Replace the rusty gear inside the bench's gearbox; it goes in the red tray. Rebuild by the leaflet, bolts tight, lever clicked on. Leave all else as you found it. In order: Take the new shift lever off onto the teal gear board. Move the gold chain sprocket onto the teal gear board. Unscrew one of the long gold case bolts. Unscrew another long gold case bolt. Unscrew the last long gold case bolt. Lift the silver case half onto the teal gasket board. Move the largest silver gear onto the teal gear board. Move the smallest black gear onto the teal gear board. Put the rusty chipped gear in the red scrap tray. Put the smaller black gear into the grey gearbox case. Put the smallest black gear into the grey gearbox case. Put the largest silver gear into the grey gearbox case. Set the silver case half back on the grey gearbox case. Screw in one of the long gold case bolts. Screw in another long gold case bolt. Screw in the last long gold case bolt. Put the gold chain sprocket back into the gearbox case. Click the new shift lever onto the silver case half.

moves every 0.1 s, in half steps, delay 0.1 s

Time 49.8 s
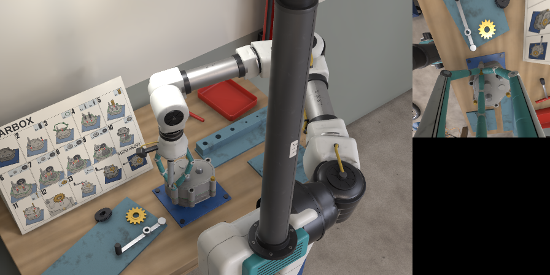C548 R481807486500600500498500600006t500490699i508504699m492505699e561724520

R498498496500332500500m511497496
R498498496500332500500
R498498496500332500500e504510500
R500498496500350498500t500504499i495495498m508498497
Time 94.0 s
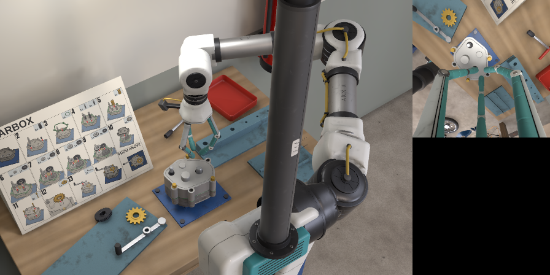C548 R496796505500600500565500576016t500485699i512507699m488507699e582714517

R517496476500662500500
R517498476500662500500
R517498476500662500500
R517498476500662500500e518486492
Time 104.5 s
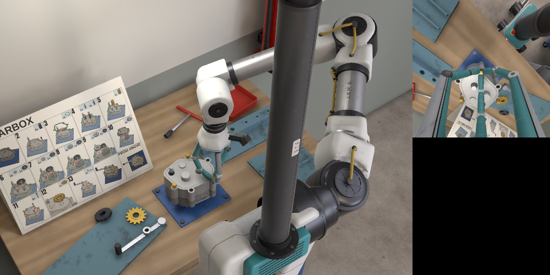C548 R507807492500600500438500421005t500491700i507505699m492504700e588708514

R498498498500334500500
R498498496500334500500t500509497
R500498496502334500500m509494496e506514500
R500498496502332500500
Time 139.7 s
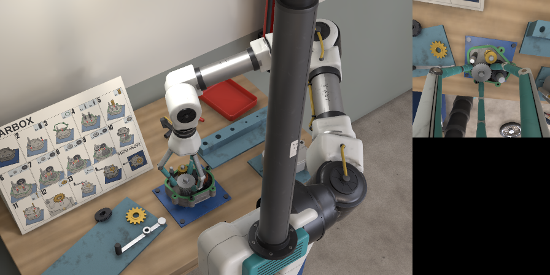C548 R488813493500600500598500520049t500470700i527516699m473516699e569715519

Rt500501499i500499500m500499500
Rt500506499i495496499m505497499
Rt500508498i493496498m507496498
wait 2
R498478496t500505499
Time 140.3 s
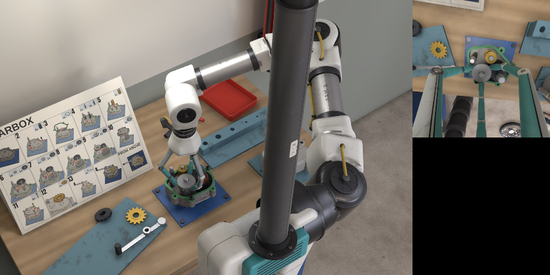C548 R488813493500600500598500520046t500472699i526516699m474515699e569715519

R498458496
R498434496
R496422496
R478420485
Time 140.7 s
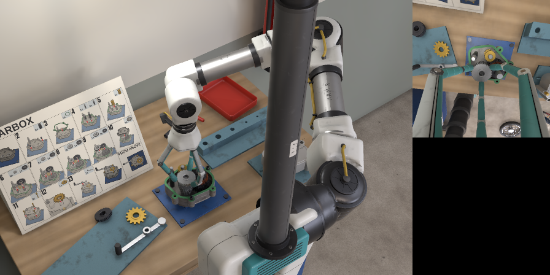C548 R488807493500600500598500520046t500472699i526516699m474515699e570713518

R455432471
R415456448e410472492
R382486429e364484486
R360518416e340502482
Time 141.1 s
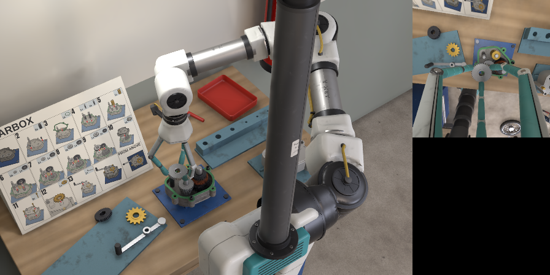C548 R480797489500600500598500520046t500472699i526516699m474515699e565708517

R354542412e335518474
R356562412e337534466
R360574414e343544458
R364584416
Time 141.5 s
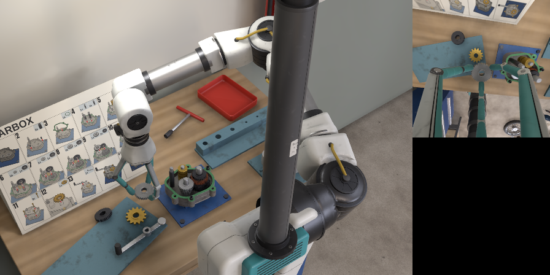C548 R458804476501600500598499520046t500472699i526516699m474515699e539709513

R372590421
R390594431
R413594446
R445584465
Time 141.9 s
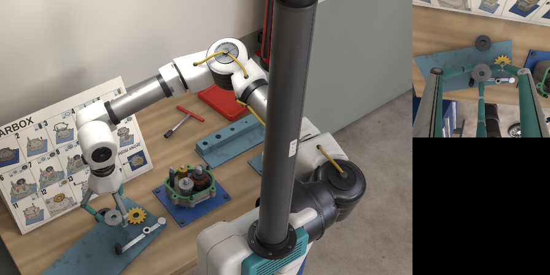C548 R439818464501600500598499520046t500472699i526516699m474515699e515718504

R472572481
R490556492
R498542496t500504500i495497499m505497499
R500526498t500501500i498499500m502499500
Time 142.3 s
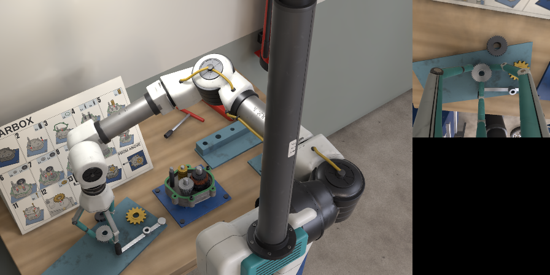C548 R433830461500600500598500520046t500472699i526516699m474515699e508726500

Rt500499500i500501500m499500500
Ri501501500m499501500
Rt500498500i502501500m498501500
Rt500497500i502501500m498501500
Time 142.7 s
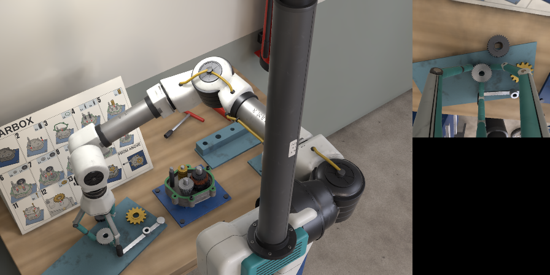C548 R434832461500600500598500520049t500470700i527517700m473516700e507728500

Rt500496500i503501500m496502500
Ri501501500m496502500
Rm496502500
hold
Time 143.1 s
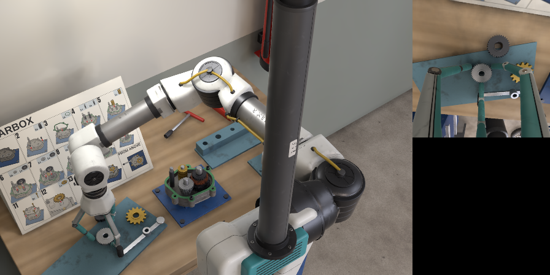C548 R434832461500600500598500520056t500466700i529518699m470518699e507728500

hold
hold
R498478496
R502456498t500503500i498498500m501499500
R520428511500508500500t500505500i496497500m504497500
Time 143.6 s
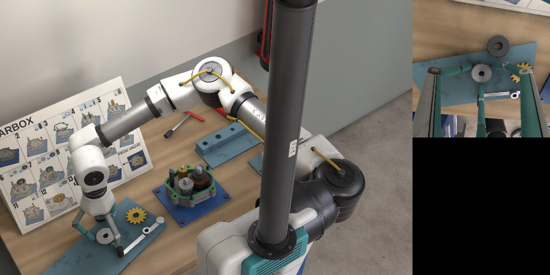C548 R434832461500600500598500521057t500466700i529518699m469519699e507728500

R543410523500516500500i496497500
R573400542500528500500m504497500e581428542
R595398554500538500500t500503499i498498499
R612402565500544498500t500500499i500499500m503499500
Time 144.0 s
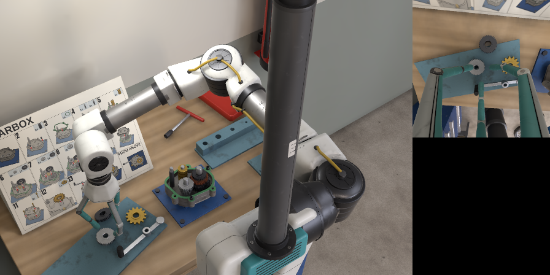C548 R439820465499600500599501514047t500471700i525515699m472516700e514720504

R620408569500546498500t500499500
R626416571500548498500
R630426573498550498500e653452534
R634438575498552498500
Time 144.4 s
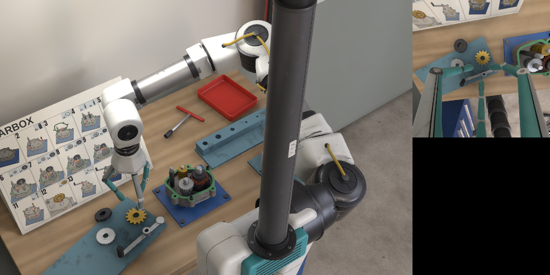C548 R457806476499600500599501490045t500471699i525514699m475515699e535709512

R638452578500554498500
R642470580500554498500
R640484580500554498500
R624504571500548498500e644516500
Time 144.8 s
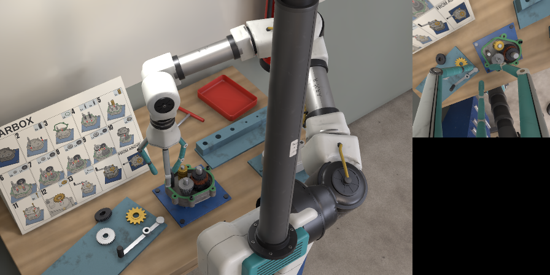C548 R478797488499600500592501462045t500471699i525514699m475515699e560704516

R603524557500540498500e612518495
R565546536500526498500
R536562519
R514566506
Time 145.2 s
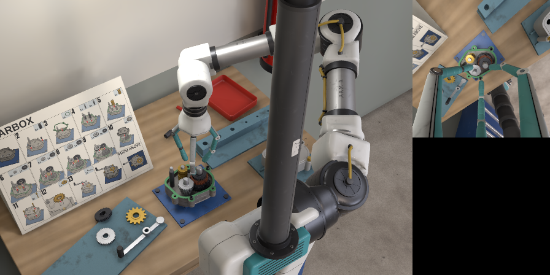C548 R495800499499600500581501442045t500471699i525514699m475515699e580706516

R504560500
R500548498
R500536496t500502500i498499500m502498500
R498522496t500505500i496498500m504497500
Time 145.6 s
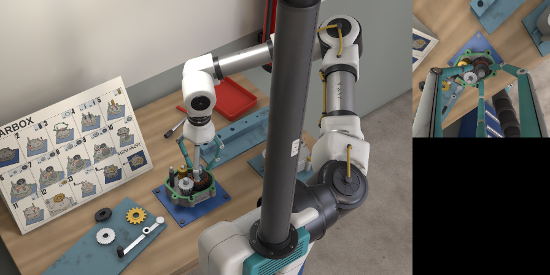C548 R497810500500600500580500440045t500471699i525514699m475515699e580711517

Ri496498500m504497500
Rt500505500i496498500m504498500
Rt500505500i499500500m504498500
R500498498t500499500m504498500
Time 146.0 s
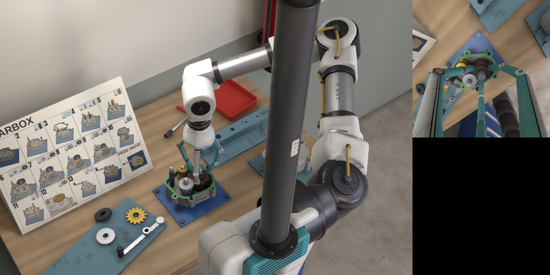C548 R497813500500600500580500440036t500476700i522513700m480512700e579712517

Rt500503499i495497499m504498499
Rt500505499i492495498m506496498
Rt500505499i494496498m505497498
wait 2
R500478498
R498458498
R498436498
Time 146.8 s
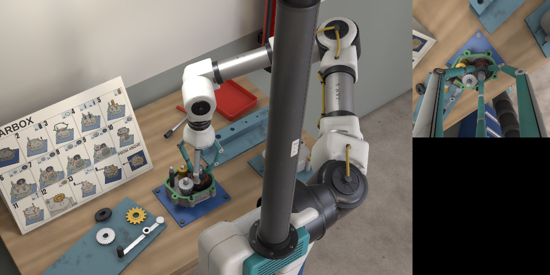C548 R497813500500600500580500440034t500476699i521512699m480511699e580712517

R496426494e514470490
R484426484i494496498m506497498e496462490
R463432467t500505498i493495498m507496498
R429450442
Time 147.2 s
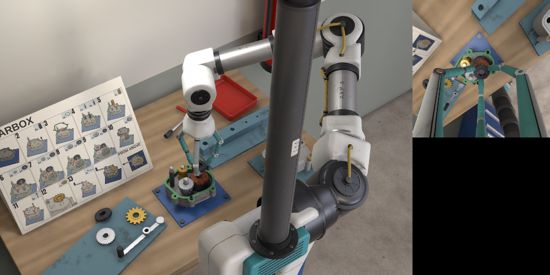C548 R497803499500600500580500440034t500476699i521512699m480511699e581708516

R398470417
R379492401t500505499
R369510391e338490488
R367524389e333498478
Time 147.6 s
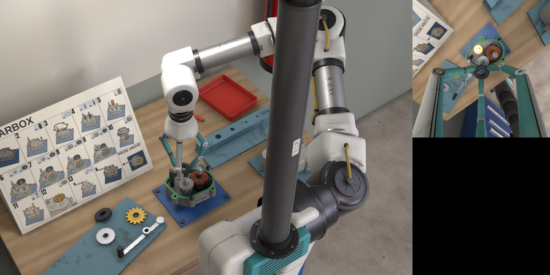C548 R484797489500600500580500440034t500476699i521512699m481511699e565703515

R367536389e333506468
R369546391
R373556393
R375562395
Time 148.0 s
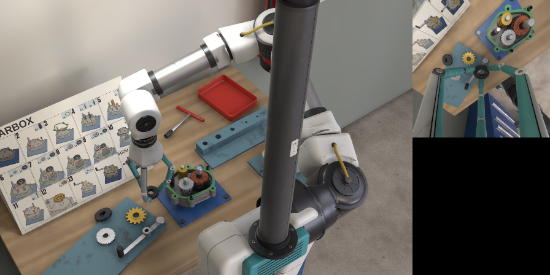C548 R463802473501600500580499440034t500476699i521512699m481511699e538703511

R375566397
R377570397
R383572401
R402578415
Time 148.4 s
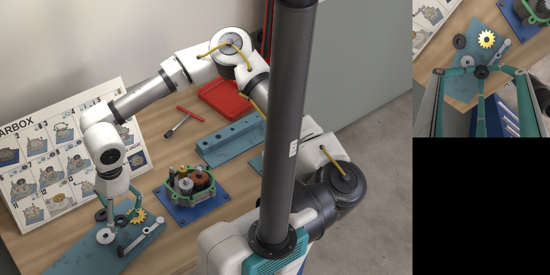C548 R444812457501600500580499440034t500476699i521512699m481511699e514710501

R424580434
R453576459
R477566479
R492552490
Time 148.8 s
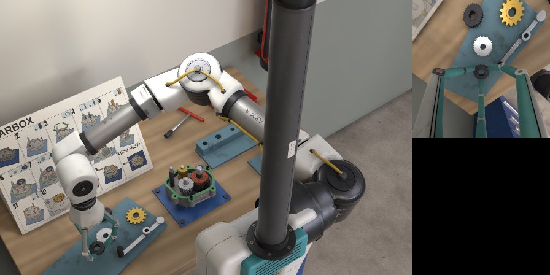C548 R430825446501600500580499440034t500476699i521512699m481511699e499720492

R498538496t500504500i495497499m505498499
R500524498t500501500i498499500m502499500
Rt500499500i501500500m499500500
Ri501500500m499500500
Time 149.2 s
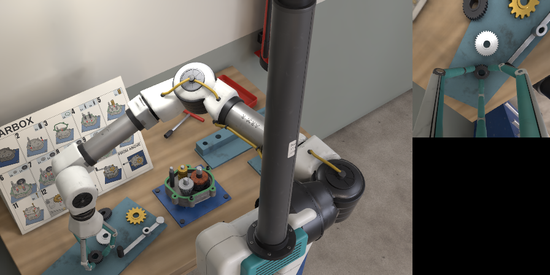C548 R429832445500600500580500440035t500476700i522512700m480511700e497725490

Rt500498500i502501500m498501500
Rt500497500i502501500m498501500
Ri502502500m497502500
Ri502502500
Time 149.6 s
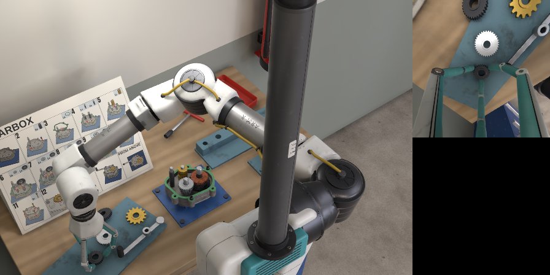C548 R429832445500600500580500440040t500473699i524513700m478512700e497725490

Ri502501500
Rm498501500
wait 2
Rm501500500
R500494496
R500478496i499500500
R502454500t500498500i502501500m497501500
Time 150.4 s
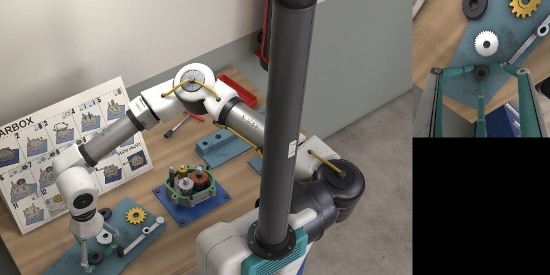C548 R429832445500600500580500440043t500472699i526514700m476514700e497725490

R518430512500502500500t500496500i503502500m495503500e526452517
R537416529500504500500t500496500
R569414554500506500500
R594416572500508500500t500499500
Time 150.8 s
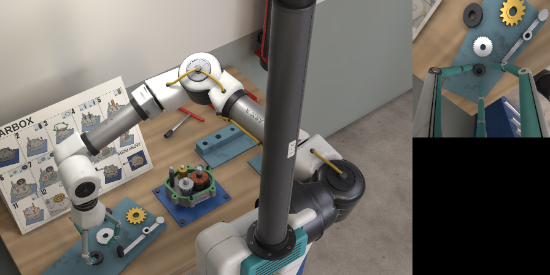C548 R432822447500600500579500439052t500468699i528516700m472516700e500719492

R614420587500508498500
R624422595500508498500
R626424597500510498500
R626428597500510498500
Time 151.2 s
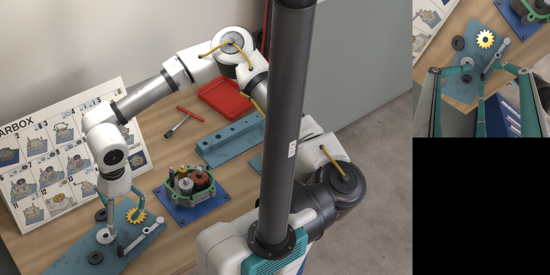C548 R449810461499600500576500435052t500468699i528516700m472517700e518709504

R628434597500510498500e659462546
R629442599500510498500e667470538
R631452601500510498500e673482530
R633464601500510498500e673498522
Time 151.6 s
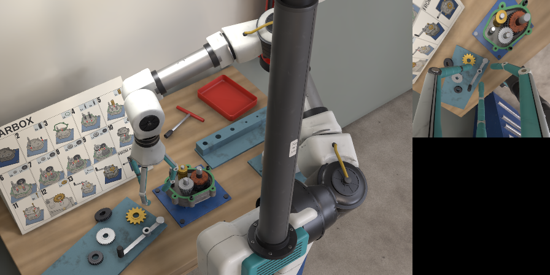C548 R469800477499600500573501431052t500468699i528516700m472517700e543702512

R633480601500510498500e668510512
R628494597500510498500
R606518579500508498500
R577540558500506498500
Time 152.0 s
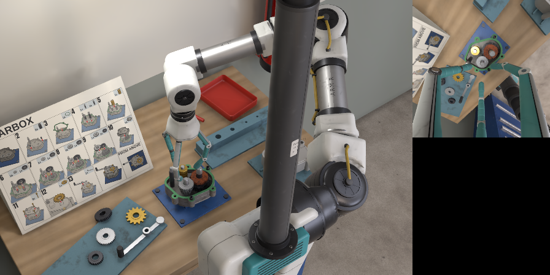C548 R489797494499600500569500427052t500468699i528516700m472517700e570702515

R545562533
R520572515
R506572504
R502566500e490526508
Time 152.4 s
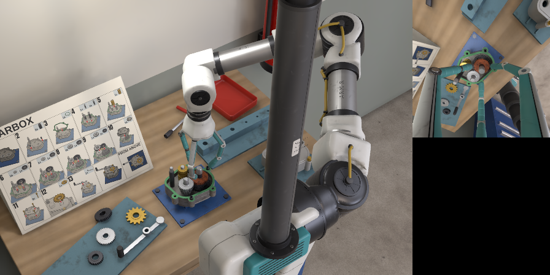C548 R497806500500600499568499426052t500468699i528516700m472517700e581708516

R500552498e492520506
R500538496502500500500t500503500i497499500m502498500
R498524496t500505500i495498500m504497500
Rm504497500
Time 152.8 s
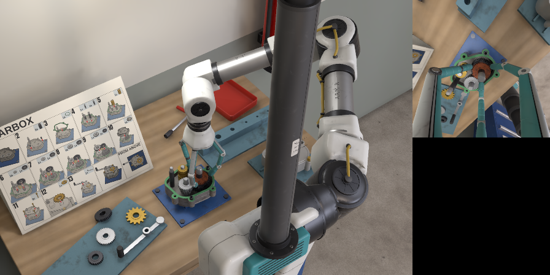C548 R497815500500600500567500426050t500469699i527516700m472516700e579711517

Rt500505500i496497500m505498500
Rt500499500i500499500m505498500
Rt500502499i497498499m503498499
Rt500506499i492495498m507496498
R500498498t500507499m506496498
Rt500506499
hold
Rm507496498
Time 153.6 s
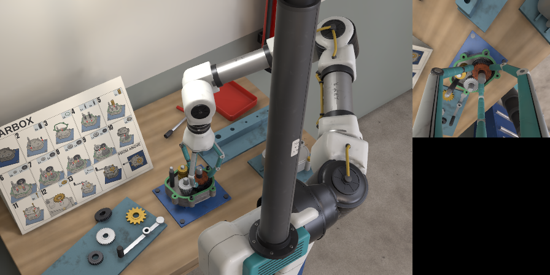C548 R497816500500600500567500426043t500472699i525515700m476513699e578712517

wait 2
R500478498
R500458498
R498434498
R500422496
R500416502
